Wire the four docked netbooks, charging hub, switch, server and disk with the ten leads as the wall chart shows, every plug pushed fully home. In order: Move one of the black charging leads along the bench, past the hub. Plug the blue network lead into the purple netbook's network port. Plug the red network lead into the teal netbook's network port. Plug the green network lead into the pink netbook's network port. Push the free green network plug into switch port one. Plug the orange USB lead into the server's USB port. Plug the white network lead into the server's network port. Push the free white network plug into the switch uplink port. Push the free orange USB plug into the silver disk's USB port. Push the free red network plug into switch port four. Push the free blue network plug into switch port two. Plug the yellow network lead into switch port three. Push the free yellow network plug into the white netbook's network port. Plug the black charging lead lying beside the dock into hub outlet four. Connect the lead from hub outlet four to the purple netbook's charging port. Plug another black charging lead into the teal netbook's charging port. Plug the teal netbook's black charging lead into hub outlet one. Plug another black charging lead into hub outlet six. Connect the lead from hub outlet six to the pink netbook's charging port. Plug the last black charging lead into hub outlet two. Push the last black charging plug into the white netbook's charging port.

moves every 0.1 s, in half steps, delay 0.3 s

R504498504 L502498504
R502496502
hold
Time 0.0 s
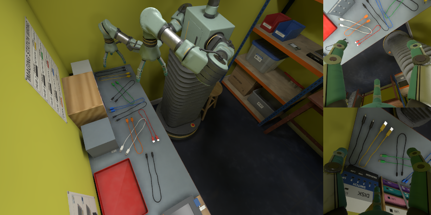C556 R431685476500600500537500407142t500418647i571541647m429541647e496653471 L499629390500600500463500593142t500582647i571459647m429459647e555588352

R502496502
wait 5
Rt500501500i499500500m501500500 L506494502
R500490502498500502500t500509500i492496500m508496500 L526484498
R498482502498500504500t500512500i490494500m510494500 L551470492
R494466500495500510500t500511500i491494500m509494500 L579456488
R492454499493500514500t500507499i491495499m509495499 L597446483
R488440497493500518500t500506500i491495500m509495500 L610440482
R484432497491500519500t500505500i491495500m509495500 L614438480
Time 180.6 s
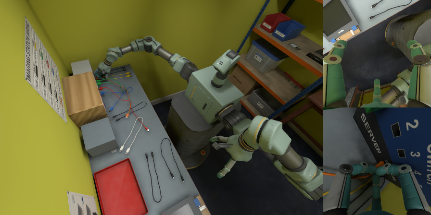C556 R397723467443579476425462554002t500489632i504502629m489503631e496665501 L581650292500600500452500588142t500582647i571459647m429459647e634627267

Rt500506498i500500501m506500498
hold
hold
hold
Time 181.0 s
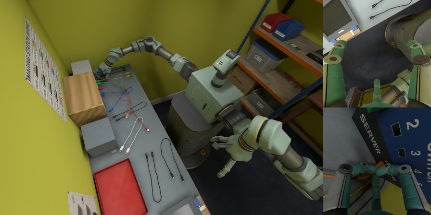C556 R396724466439575474427460555003t500488632i504502629m489503631e497666503 L581650292500600500452500587142t500582647i571459647m429459647e634627267

R492494493t500506499m506500499
R500496498t500503499i503502501m504501499
R502496498t500498500i507504502m500503501
R502492498t500495500i510506502m497505501
R512468501t500494501i509505503m497505502
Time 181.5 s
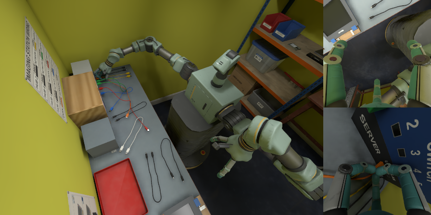C556 R396724466438574474428459556003t500488632i504502630m488503631e498666504 L581650292500600500452500587142t500582647i571459647m429459647e634627267

R526440506500498502500i508504503m497506503
R543404513500496500500t500499500i507504503m498503501
R559382518500494500500m500501500
R569368519500490498500i500501500
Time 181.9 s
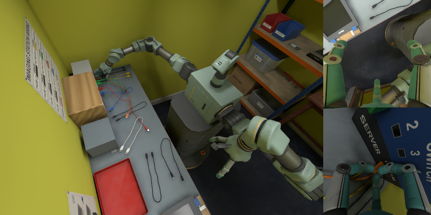C556 R396723466438574474428459555010t500485632i509505630m487505631e499666505 L580650292500600500451500587142t500582647i571459647m429459647e634627267

R578366510500488496500i499500500
R586380480500486496500
R594402447500484496500i499499500
R595434411500482496500
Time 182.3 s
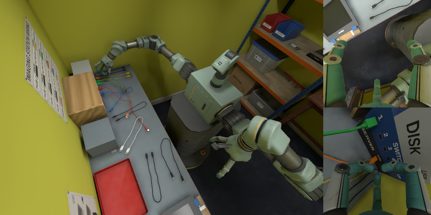C556 R404706469438573472426459553020t500483632i516509633m485509633e506666512 L580650292500600500451500587142t500582647i571459647m429459647e635627267

R592462386500482494500
R587484372500480494500
R584498366500480494500
R580508363500478494500e472470474
